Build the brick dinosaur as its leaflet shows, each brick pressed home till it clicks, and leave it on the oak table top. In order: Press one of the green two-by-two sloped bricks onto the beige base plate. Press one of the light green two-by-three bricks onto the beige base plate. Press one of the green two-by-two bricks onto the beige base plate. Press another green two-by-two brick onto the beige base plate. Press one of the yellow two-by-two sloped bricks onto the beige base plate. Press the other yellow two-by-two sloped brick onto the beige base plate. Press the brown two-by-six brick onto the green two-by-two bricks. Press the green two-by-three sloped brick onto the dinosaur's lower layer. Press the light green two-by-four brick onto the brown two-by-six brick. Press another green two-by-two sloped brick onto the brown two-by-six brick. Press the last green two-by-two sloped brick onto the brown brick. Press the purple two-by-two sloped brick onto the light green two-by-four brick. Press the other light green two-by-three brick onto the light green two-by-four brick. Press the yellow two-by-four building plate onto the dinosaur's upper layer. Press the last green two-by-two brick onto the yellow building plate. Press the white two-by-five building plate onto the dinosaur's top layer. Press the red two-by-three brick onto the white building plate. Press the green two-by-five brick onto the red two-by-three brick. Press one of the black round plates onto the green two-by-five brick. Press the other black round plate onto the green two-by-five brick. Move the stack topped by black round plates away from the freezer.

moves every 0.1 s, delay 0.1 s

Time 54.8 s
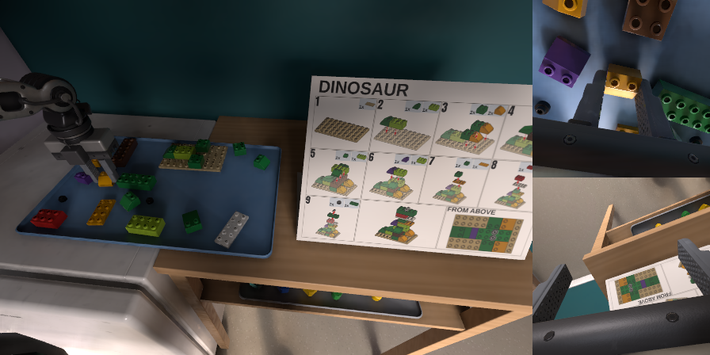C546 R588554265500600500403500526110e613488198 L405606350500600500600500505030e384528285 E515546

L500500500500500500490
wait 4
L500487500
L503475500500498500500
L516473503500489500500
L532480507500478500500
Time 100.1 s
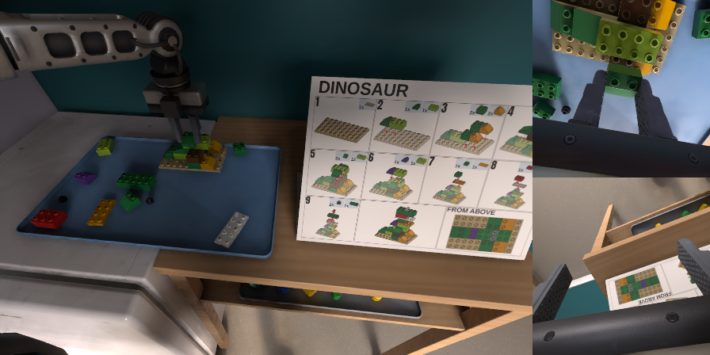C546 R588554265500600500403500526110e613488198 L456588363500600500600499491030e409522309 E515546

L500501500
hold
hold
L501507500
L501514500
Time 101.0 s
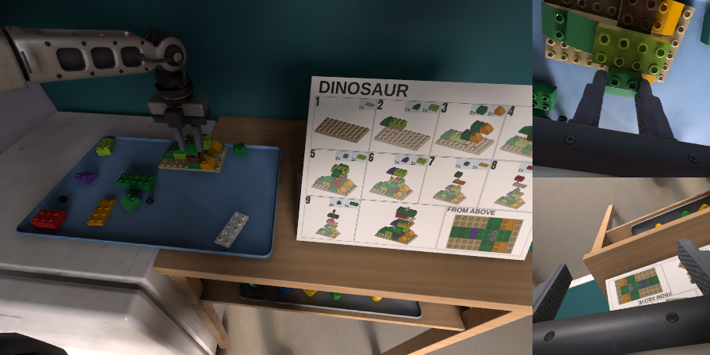C546 R588554265500600500403500526110e613488198 L456594363500600500600500491030e409525310 E515546

L500506500
L500509500
L500512500
L500513500500500500500
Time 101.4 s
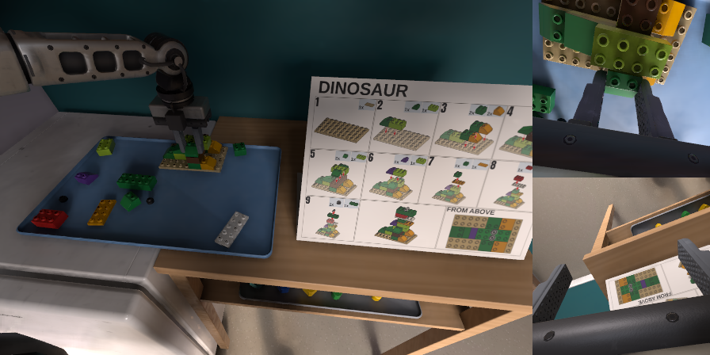C546 R588554265500600500403500526110e613488199 L456595364500600500600500491030e409526310 E515546

L500512500
hold
L500507500
L500503500
L500502500
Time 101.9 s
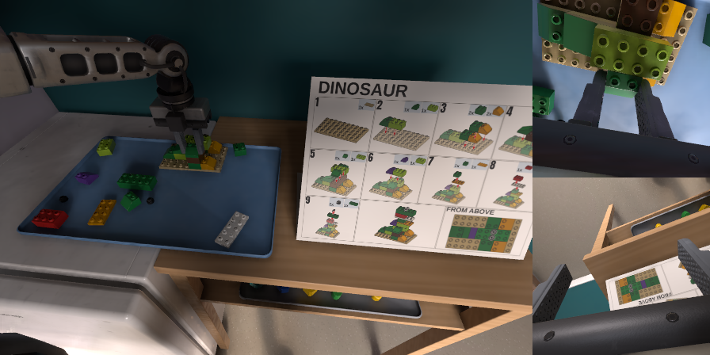C546 R588554265500600500403500526110e613488199 L456595364501600500600499491030e409526310 E515546

hold
hold
L500501500500500501511
L500499500
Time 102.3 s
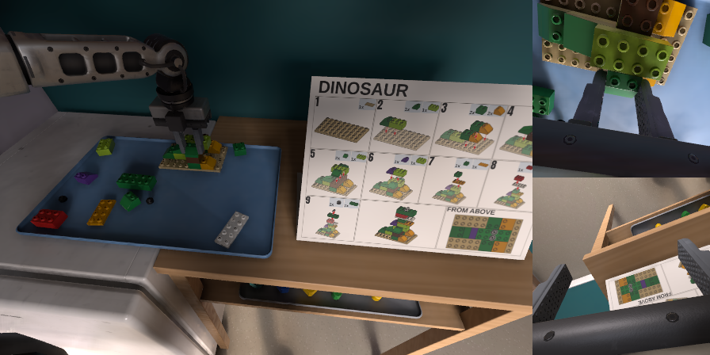C546 R588554265500600500403500526110e613488198 L456595363501600500600500491030e409526310 E515546

L500491500
L499482499500501500504
L490480490500506500500
L478484479500512500500
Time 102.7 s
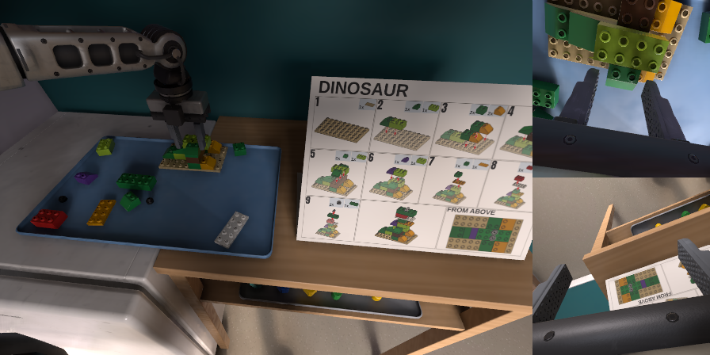C546 R588554265500600500403500526110e613488198 L455590363500600500599500489045e409524310 E515546

L468492470500517500500
L463498464500520500500
L461502462499521500500
L461504462499521500500
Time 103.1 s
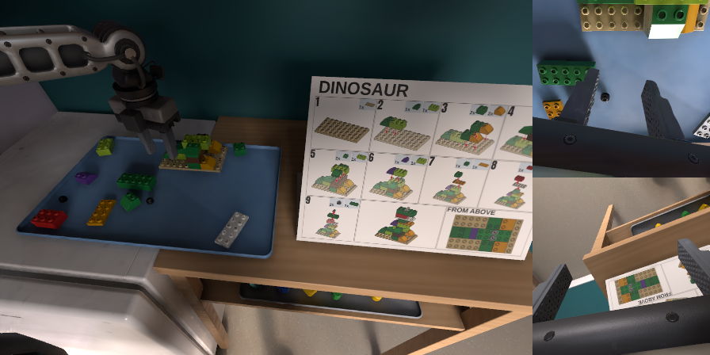C546 R588554265500600500403500526110e613488198 L441587349500600501593500464045e395524299 E515546

L463506463499520500500
L466509467500518500500
L477514478500513500500
L489518489499507500500
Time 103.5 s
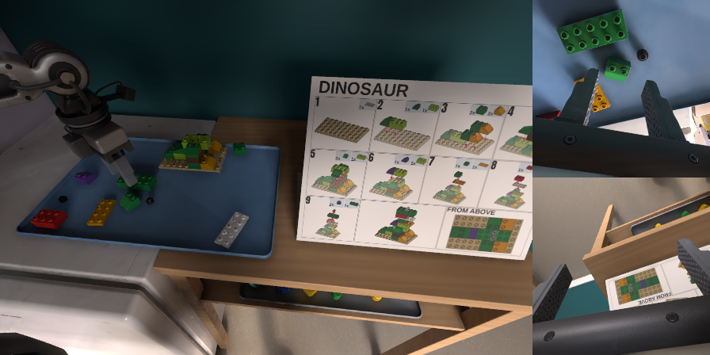C546 R588554265500600500403500526110e613488198 L426590335500600501580500440045e381528281 E515546

L497515497
L499509500
hold
hold
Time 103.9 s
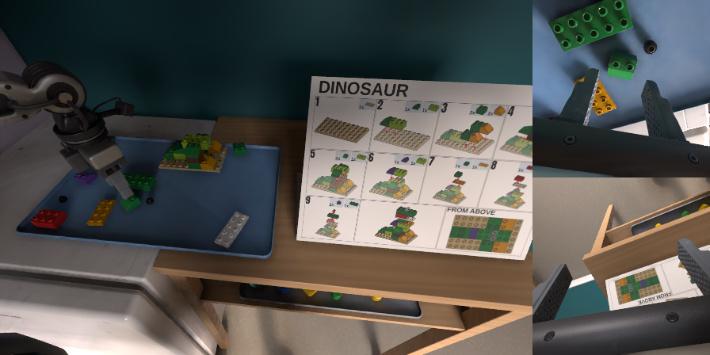C546 R588554265500600500403500526110e613488198 L425596333500600500577500437045e380530278 E515546

hold
L500510500
L500519500500499501500
L500523500
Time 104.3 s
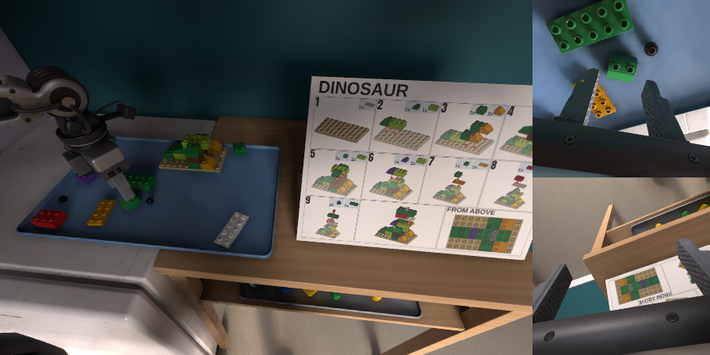C546 R588554265500600500403500526110e613488198 L425600333500600500578500437045e380530278 E515546

L500521500
L500515499
L500507500
L500502500
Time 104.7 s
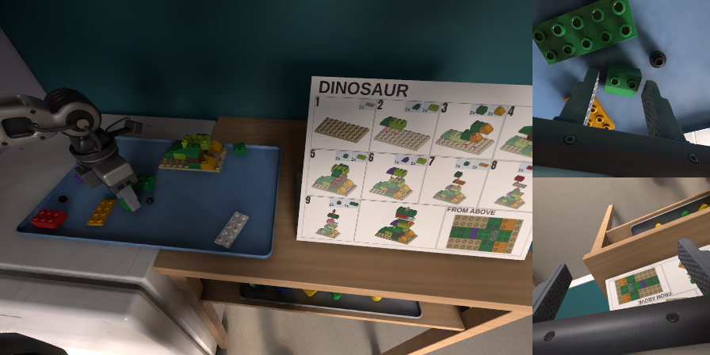C546 R588554265500600500403500526110e613488198 L425606333499600500578500438045e381531280 E515546

hold
L500500500500500500460
L500500500500500500460
L500500500500500500469
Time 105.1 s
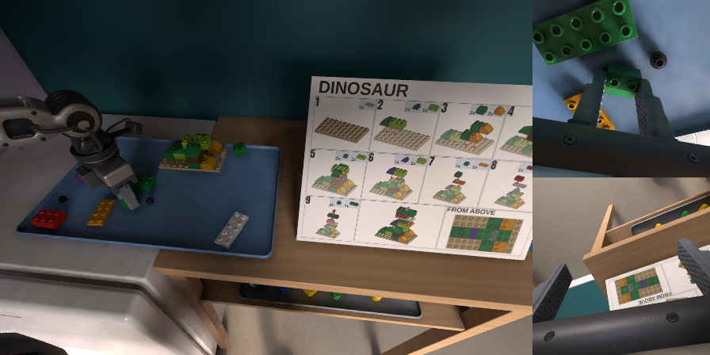C546 R588554265500600500403500526110e613488198 L425606333499600500578500438030e381531280 E515546

hold
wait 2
L500487500
L501475501500502500500
Re500501500 L506471508500513500500e503492505
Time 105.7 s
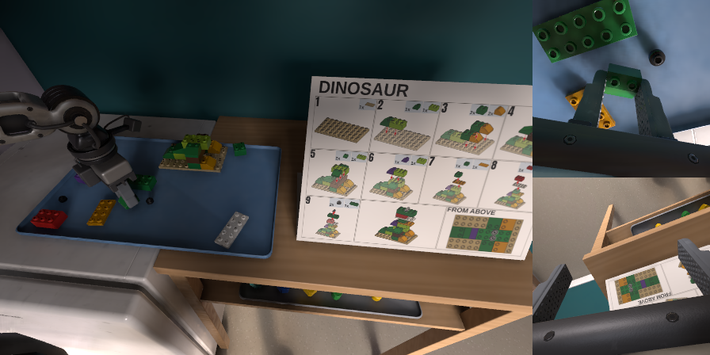C546 R588554265500600500403500526110e613488198 L425603333500600500578500437030e381531279 E515546

L512475517500526500500
L516480523500535500500
L518485525500540500500
L519487527500542500500
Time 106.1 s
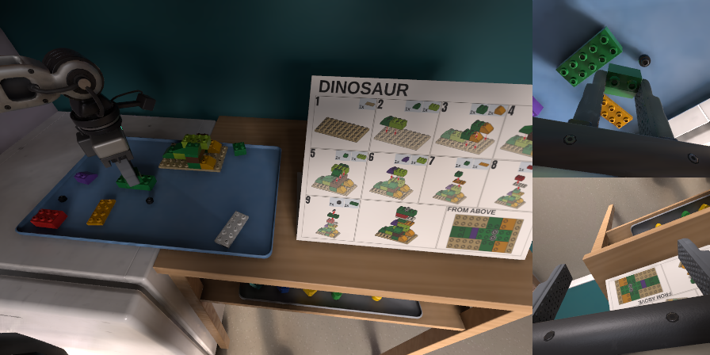C546 R588554265500600500403500526110e613488198 L431592342500600500540500408030e385527287 E515546

L519487527500543500500
L519488527500543500500e521489524
L519489527500543500500
L519490527501543500500
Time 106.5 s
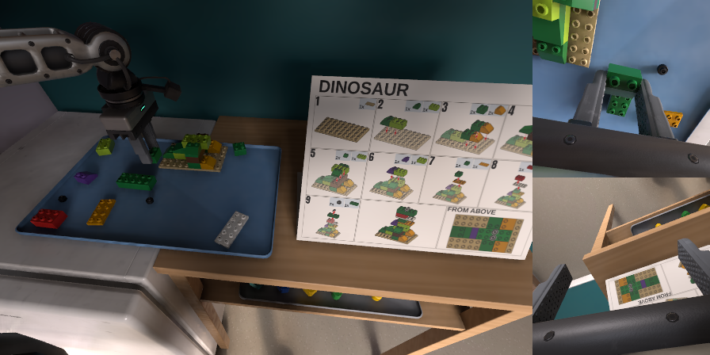C546 R588554265500600500403500526110e613488198 L438587352500600500486500401030e392524295 E515546

L519492526500543500500
L518494527500543500500
L519494527500543500500
L518496527501543501500
